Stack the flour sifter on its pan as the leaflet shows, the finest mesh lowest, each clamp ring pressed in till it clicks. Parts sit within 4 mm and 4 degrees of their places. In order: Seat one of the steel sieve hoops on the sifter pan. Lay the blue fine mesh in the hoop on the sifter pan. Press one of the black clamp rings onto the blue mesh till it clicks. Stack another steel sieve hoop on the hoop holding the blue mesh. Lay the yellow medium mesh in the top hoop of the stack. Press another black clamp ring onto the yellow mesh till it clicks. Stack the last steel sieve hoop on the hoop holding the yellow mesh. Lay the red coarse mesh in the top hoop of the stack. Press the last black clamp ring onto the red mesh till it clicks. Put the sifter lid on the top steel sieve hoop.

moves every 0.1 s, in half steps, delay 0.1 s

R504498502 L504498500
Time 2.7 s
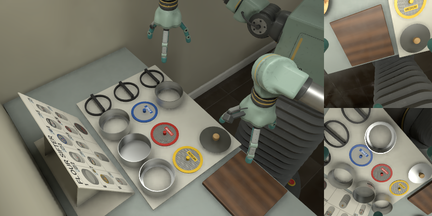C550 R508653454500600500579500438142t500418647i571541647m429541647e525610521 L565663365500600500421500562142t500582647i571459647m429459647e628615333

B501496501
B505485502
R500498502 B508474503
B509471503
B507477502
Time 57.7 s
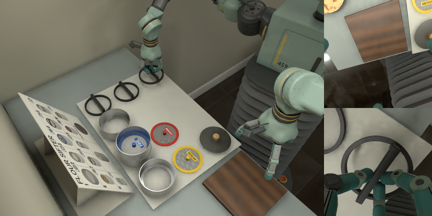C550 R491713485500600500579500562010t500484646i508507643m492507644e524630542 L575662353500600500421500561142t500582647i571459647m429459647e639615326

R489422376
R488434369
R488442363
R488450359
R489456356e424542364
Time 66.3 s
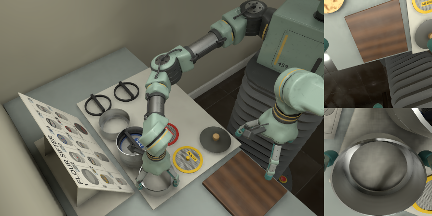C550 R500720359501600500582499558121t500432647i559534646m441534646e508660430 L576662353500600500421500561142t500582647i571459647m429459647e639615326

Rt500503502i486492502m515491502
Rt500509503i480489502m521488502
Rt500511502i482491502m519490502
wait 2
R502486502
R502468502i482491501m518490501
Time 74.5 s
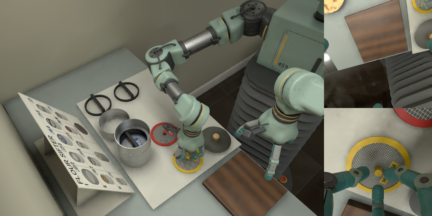C550 R528720381500600500582500558025t500477646i517510646m483509646e502665446 L576662353500600500421500561142t500582647i571459647m429459647e639615326

R502506500t500499501m497502501
R502514500
R502522502
R502524502t500504500i497499500m503498500
R502520502t500512500i490495500m510494500
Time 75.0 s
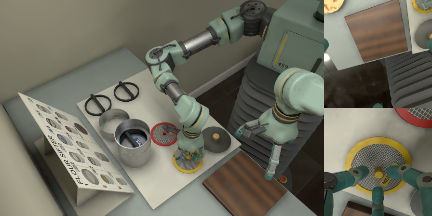C550 R528722381500600500582500558031t500476647i520511646m480511647e502666446 L576662353500600500421500561142t500582647i571459647m429459647e639615326

R502514502t500513500m510494500
R502508502t500504500i495497500m505498500
Rt500505498i494496497m507497497
Rt500509495i489493494m512494493
Rt500514493i484491490m517490489
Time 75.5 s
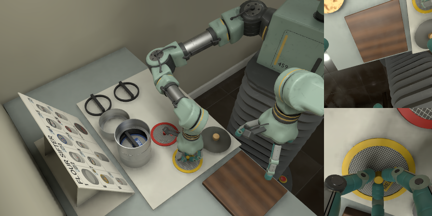C550 R528725381500600500582500558012t500487647i512507646m488507647e503668447 L576662353500600500421500561142t500582647i571459647m429459647e639615326

Rt500512494
Rm515491491
hold
hold
R502482500
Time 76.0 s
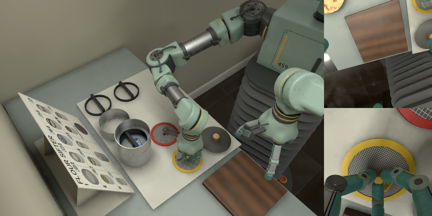C550 R528725381500600500582500558008t500489646i511506646m489506646e503668447 L575662353500600500421500561142t500582647i571459647m429459647e639615326

R502464500
R502432500
R502402502
R494378503
R484366503
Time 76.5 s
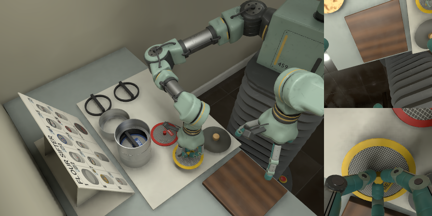C550 R528715381500600500582500558008t500489646i511506646m489506646e501664446 L575662353500600500421500561142t500582647i571459647m429459647e639615326

R462366505
R438374507
R413392512
R395408513
R379430515
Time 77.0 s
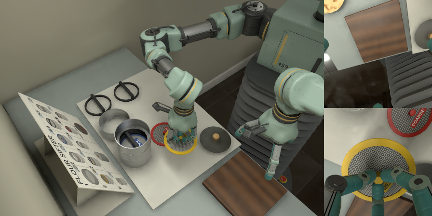C550 R518692382500600500582500558008t500489646i511506646m489506646e498647447 L576662353500600500421500561142t500582647i571459647m429459647e639615326

R369448516
R363468516
R363482518e495484516
R373500517m516493491e501494506
R389514514
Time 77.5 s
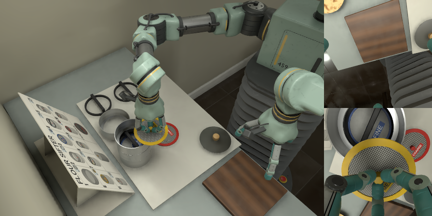C550 R495684384501600500582499558008t500489646i511506646m489506646e495637454 L575662353500600500421500561142t500582647i571459647m429459647e639615326

R421524511
R452526506
R478518504
hold
hold
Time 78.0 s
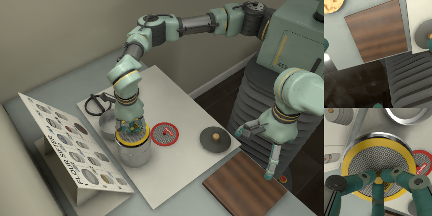C550 R479689386501600500582499558008t500489646i511506646m490506646e495638455 L575662353500600500421500561142t500582647i571459647m429459647e639615326

R502498502
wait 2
R504502500
R504508500
R506514499
R504522502
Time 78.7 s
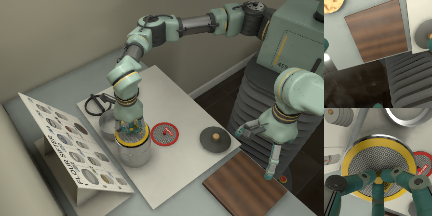C550 R478690386500600500582500558008t500489646i511506646m490506646e495639455 L575662353500600500421500561142t500582647i571459647m429459647e639615326

R504532502
R504540502
R504542502
R504540502
R504532500
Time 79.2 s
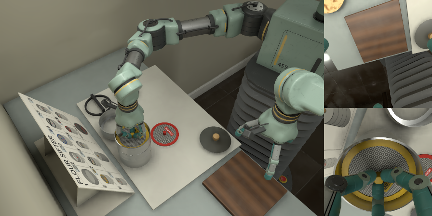C550 R478696386500600500582500558008t500489646i511506646m490506646e495643455 L575662353500600500421500561142t500582647i571459647m429459647e639615326

R504524500
R504512500i485493491m515492491
hold
hold
hold
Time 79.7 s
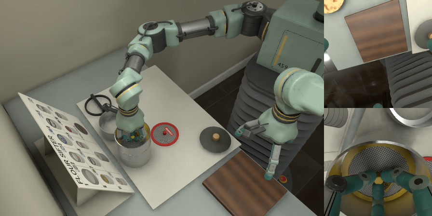C550 R478701386500600500582500558008t500489646i511507646m489506646e495646455 L575662353500600500421500561142t500582647i571459647m429459647e639615326

Rt500508496i488494494m512494494
R502496502t500503499i496498498m504498498
Rt500499500i501500500m499500500
Rt500498500i502501500m498501500
Rt500497500i503502500m498502500
R504494502t500496500i503502500m497502500
R504480502t500492500i506504500m494504500
R504462500t500495500i503501500m496502500
R504438502t500491500i507504500m492504500
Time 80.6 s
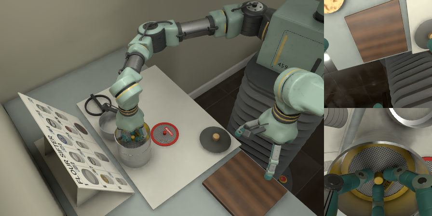C550 R478701386500600500582500558019t500483646i515509646m485509646e495646455 L575662353500600500421500561142t500582647i571459647m429459647e639615326

R503420506
R498422528
R493436557
R486462594
R479484622500498500500
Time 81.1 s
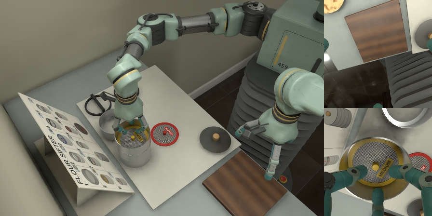C550 R478689388500600500582500558035t500474646i522513646m478513646e495638458 L575662353500600500421500561142t500582647i571459647m429459647e639615326

R476504639
R475518647
R477528647
R477534645502498500500
R476540643
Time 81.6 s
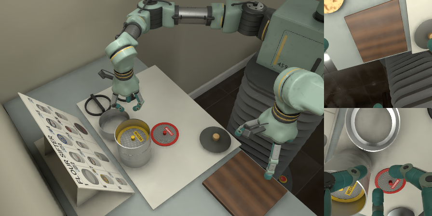C550 R473689415500600499581500559036t500474646i522513646m477513646e493639482 L575662353500600500421500561142t500582647i571459647m429459647e639615326

R476544643500498500500
R476550643500498500500
R476554641
R478560636500498500500
R477566632
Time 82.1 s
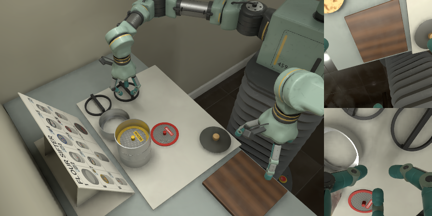C550 R468698442500600500580500560036t500474646i522513646m477513646e499641506 L575662353500600500421500561142t500582647i571459647m429459647e640615326

R480572618
R485572600
R490562571
R496548543
R500530520
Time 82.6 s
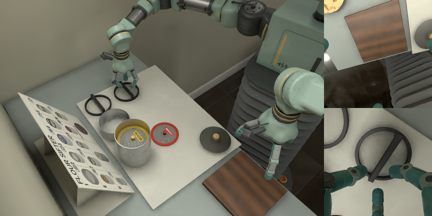C550 R464712464501600500580500560036t500474646i522513646m477513646e505641520 L575662353500600500421500561142t500582647i571459647m429459647e640615326

hold
R502504504
hold
hold
hold
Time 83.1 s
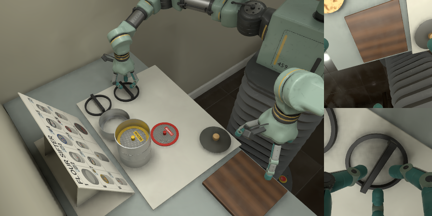C550 R463717467500600500580500560036t500474646i522513646m477513646e506642521 L575662353500600500421500561142t500582647i571459647m429459647e640615326

R502506502500494500500
R502516502500492500500
R504524500500492500500
R504528500t500504500i498498500m503498500
R502524500t500511500i491494500m509495500
R502516500t500502499i497498499m503498499
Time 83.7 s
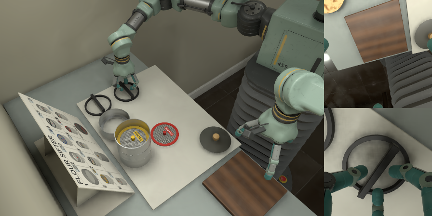C550 R463721467501600500578500563033t500476646i522513646m478512646e505642521 L575662353500600500421500561142t500582647i571459647m429459647e640615326

R502508500t500502500i499500500m502499500
Rt500504500i497498500m504498500
Rt500503501i498499501m503499501
Rt500504500m504498500
Rt500501500m501500500
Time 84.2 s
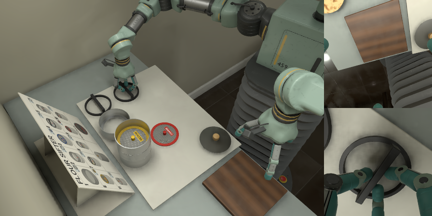C550 R463723467500600500577500563020t500483647i516510647m485509647e505643520 L575662353500600500421500561142t500582647i571459647m429459647e640615326

Rt500504498i496497498m504497498
Rt500507497i492495496m508495496
Rt500508496i490494494m510494494
R504494500t500508496i492495496m508494495
R504480500t500509496i495495497
R504460498i497495499m503494498
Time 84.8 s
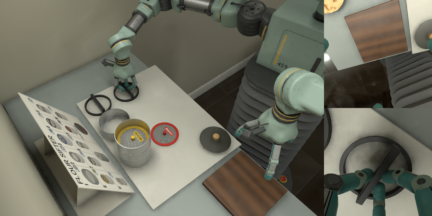C550 R463723467500600500577500563012t500484646i511508644m490508644e505643520 L575662353500600500421500561142t500582647i571459647m429459647e640615326

R507426483i498494499
R509398465m503493498
R517384438
R521382416i495495496m506495496
R525390395
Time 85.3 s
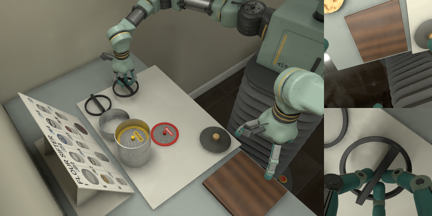C550 R464712464500600500577500563012t500484646i511508645m490508644e505641520 L575662353500600500421500561142t500582647i571459647m429459647e640615326

R528400383
R529410373
R530420367i497496498m503494498
R532430361
R534438357
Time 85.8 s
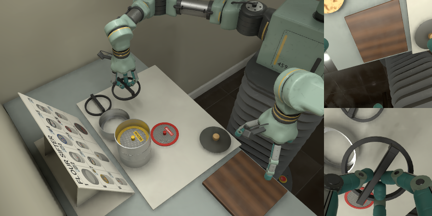C550 R468693443500600500577500563010t500484646i509507643m492508643e498640504 L575662353500600500421500561142t500582647i571459647m429459647e640615326

R535446352
R535454350
R537464348
R535476350
R534492359
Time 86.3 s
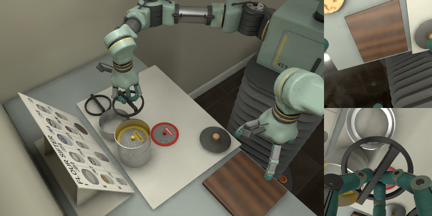C550 R474682412501600500578500563010t500484646i509508644m492508644e493637478 L575662353500600500421500561142t500582647i571459647m429459647e639615326

R531510375
R524522410i498495498m502493497
R517528444
R510522473i496496498m504495497
hold
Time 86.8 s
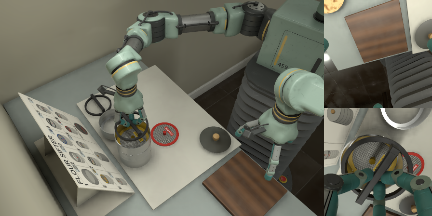C550 R479683389501600500577499563010t500484646i509508644m492507644e495637457 L575662352500600500421500561142t500582647i571459647m429459647e639615326

hold
hold
hold
hold
hold
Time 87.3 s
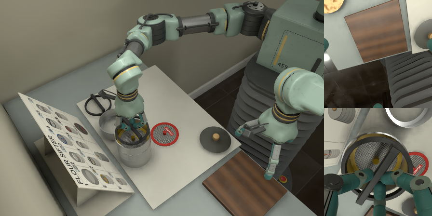C550 R479685388500600500577500563010t500484646i509508644m492508644e495638456 L575662353500600500421500561142t500582647i571459647m429459647e639615326

R502504500t500513493i491492493m510491493
R500512500t500519489i484488487m517487487
R500518500t500520489i484488488m517487487
R502522500t500521488i483487487m517486486
R504526500t500522488i482486486m518485485
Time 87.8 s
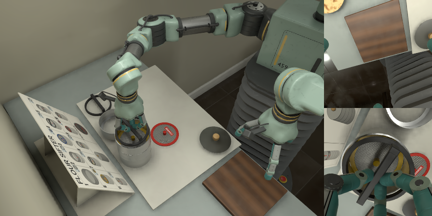C550 R479687387500600500577500563007t500485645i507507642m495507643e495639455 L575662353500600500421500561142t500582647i571459647m429459647e639615326

R506532499t500524486i480485484m520484483
R506538501t500525485i479484482m521483481
R506540501
R506534501
R506528501
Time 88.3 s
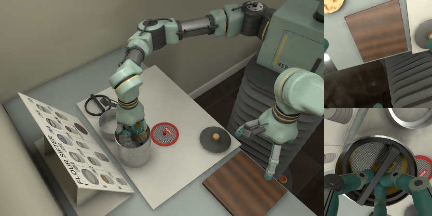C550 R479695387500600500577500563006t500486645i506507642m495507642e495644456 L575662353500600500421500561142t500582647i571459647m429459647e639615326

R504520500
R504518502
R504518502
R504520502
R504522500
